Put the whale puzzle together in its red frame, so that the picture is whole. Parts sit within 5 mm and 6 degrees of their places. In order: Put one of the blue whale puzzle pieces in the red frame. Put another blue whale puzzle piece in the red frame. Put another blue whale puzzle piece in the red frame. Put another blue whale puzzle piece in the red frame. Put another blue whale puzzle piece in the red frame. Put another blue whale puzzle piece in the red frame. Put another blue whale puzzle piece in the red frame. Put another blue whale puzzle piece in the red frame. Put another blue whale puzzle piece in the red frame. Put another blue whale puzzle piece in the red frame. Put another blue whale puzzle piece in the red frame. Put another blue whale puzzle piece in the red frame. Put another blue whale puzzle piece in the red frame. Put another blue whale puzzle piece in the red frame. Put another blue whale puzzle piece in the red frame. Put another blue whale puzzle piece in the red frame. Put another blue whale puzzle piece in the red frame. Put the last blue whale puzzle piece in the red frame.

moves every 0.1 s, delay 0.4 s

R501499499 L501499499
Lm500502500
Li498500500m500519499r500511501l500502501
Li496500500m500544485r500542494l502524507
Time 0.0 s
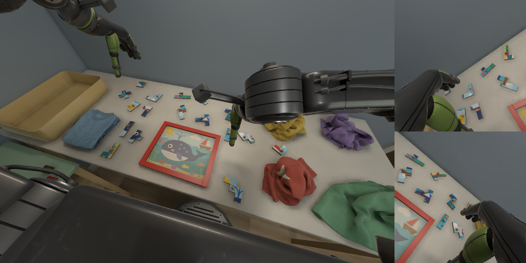C554 R523580309500600499525500597096t515488623i521606624m504606625r487607622l472604602e594534283 L439556357500600500475500403096t515512623i521394624m504394625r487393622l472396602e382510276

Li495500500m501556462r502564467l506554496
Li496500500m502543456r503553448l507562468
Lm502520467r502525452l504540454
Lm501505486
Lm501501493l501500485
Lm500500495r500500498l501500497
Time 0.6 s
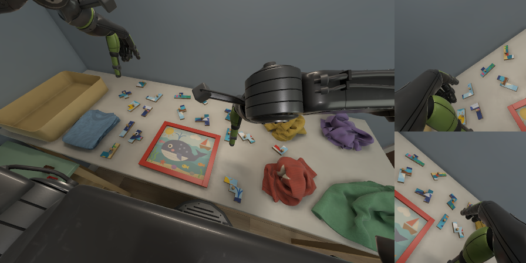C554 R523580309500600499525501597096t515488623i521606624m504606625r487607622l472604602e594534283 L439556357501600500475500403077t515512623i517395624m505446601r488448605l476435606e382510277

Rm500498500 Lr500500499l501500498
Ri498500500m500481499r500489501l500498501
Ri496500500m500456485r500458494l502476507 Ll500500498
Ri495500500m502444462r502436467l506446496 Ll500500498
Rm502457456r503447447l507438468
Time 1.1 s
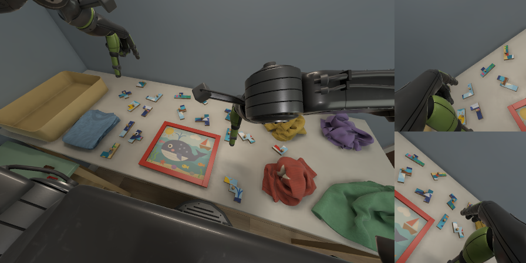C554 R523580309500600499525501597096t515488623i521606624m504606625r487607622l472604602e594534283 L439556357501600500475500403072t515512623i515395624m506457575r490460567l479461563e382510277

Ri498500500m502480467r502475452l504460454
Rm501495486
Rm500498493l501500485
Rm500500495r500500498l501500497
R500496499l501500498 L501495498
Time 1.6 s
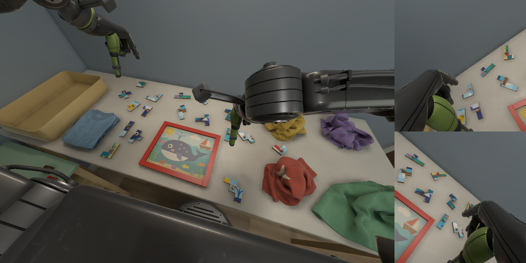C554 R523580309500600499525501597072t515488623i516604624m506546586r490540582l478542588e594534283 L439556357501600500475500403072t515512623i515395624m506457574r490460566l478461560e382510277

R500489498e500491500 L501488498e500491500
R501481498r500500499l500500498e500482500 L501480499e500482500
R501475499l500500498e500477500 L501475499e500477500
R501475499e500477500 L501475499e500478500
R501477499e500478500 L500476499e500479500
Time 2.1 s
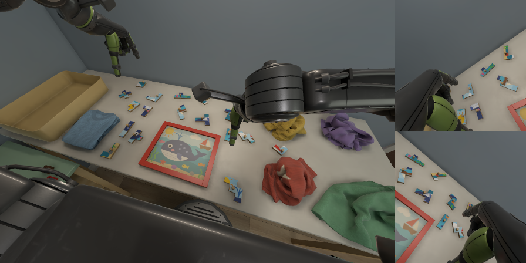C554 R523580309500600499525501597072t515488623i516605624m506543574r490540567l479539562e593534283 L439555357501600500475500403072t515512623i515395624m506457574r490460566l478461560e382510276

R501482499e500481501 L500482498e499481500
Re500489501 L500491498e498488500
hold
hold
hold
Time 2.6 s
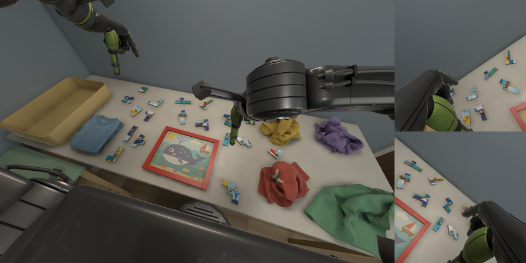C554 R523579309500600499525501597072t515488623i516605624m506543574r490540566l478539560e593534283 L439554357500600500475500403072t515512623i515395624m506457574r490460566l478461560e382510276

hold
hold
B502500507
B505501520
B508502535
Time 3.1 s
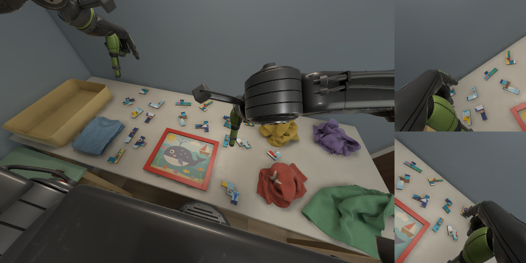C554 R523581309500600499525501597072t515488623i516605624m506543574r490540566l478539560e594534283 L439556357501600500475500403072t515512623i515395624m506457574r490460566l478461560e381510276

B512503549
B515503560
B516504567
B517504572
B517504573
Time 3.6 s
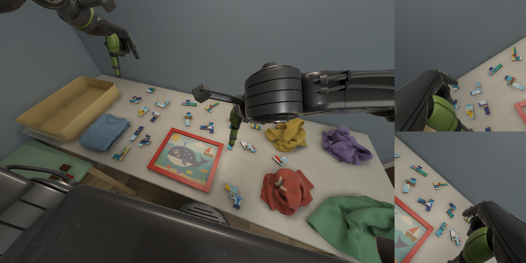C554 R523580309500600499525500597072t515488623i516605624m506543574r490540566l478539560e594534281 L439556357500600500475500403072t515512623i515395624m506457574r490460566l478461560e382510278

B517504570
B515504563
B513503554
B510502543
B507501529
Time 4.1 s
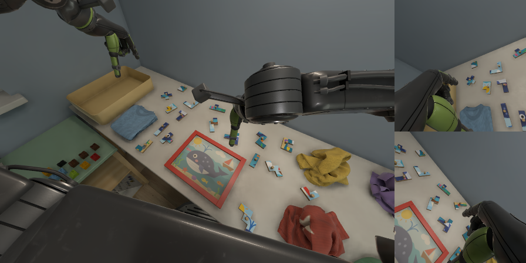C555 R523581309500600499525501597072t515488623i516605624m506543574r490540566l478539560e595534279 L439556357501600500475500403072t515512623i515395624m506457574r490460566l478461560e383510278

B503500513
L502498498
hold
hold
R500499500
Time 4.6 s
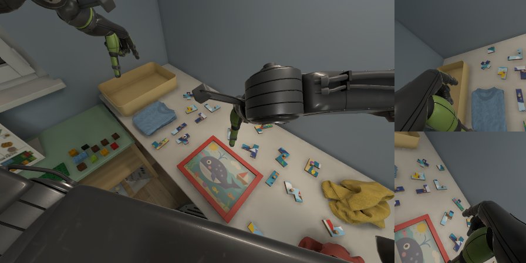C555 R523580309501600499525501597072t515488623i516605624m506543574r490540566l478539560e594534282 L439556357501600500475500403072t515512623i515395624m506457574r490460566l478461560e382510276

hold
hold
hold
hold
R503505504500498500500t500509501i499491501e504499497 L501508500t500491501i500514501
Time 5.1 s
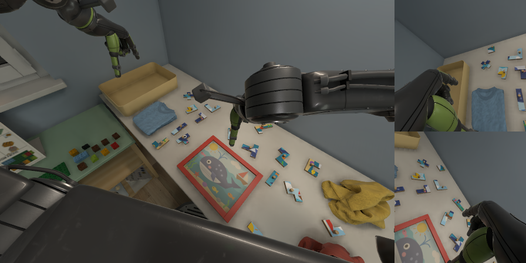C554 R523580309500600499525501597072t515488623i516605624m506543574r490540566l478539560e594534283 L439556357501600500475500403072t515512623i515395624m506457574r490460566l478461560e382510276

R505512510500496500500t500512501i499489501e508502495 L501518503500499500500t500488501i500517501
R507517515500495500500t500514501i500487501 L502525505t500486501i500515501
R508520518500494500500t500512500i500487500 L502527506500499500500t500488500i500513500
R509521518501493500500t500513500i500487500 L502529506t500487500i500514500
R509521518501493501500t500513500i500488500 L502529506501499500500t500487500i500512500
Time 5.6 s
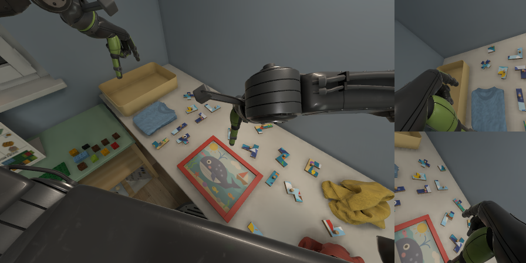C554 R523582311501600499523501597064t515492624i515600625m506543574r490540566l478539560e594534283 L439558358501600500475500403063t515508624i515403625m506457574r490460566l478461560e382510277

R509520518501493501500t500513500i500487500 L501529505501498500500t500488500i500512500
R508520518501493500500t500511500i500488500 L501528505t500489500i500510500
R509521518501493500500t500509500i500489500 L502529505500499500500t500491500i500505500
R509521518500493500500t500508500i500495500 L502529506t500491500i500504500
R509521518500493500500t500502500i500496500 L502529506500499501500t500500499i500503500m500500499r500500499l501500499
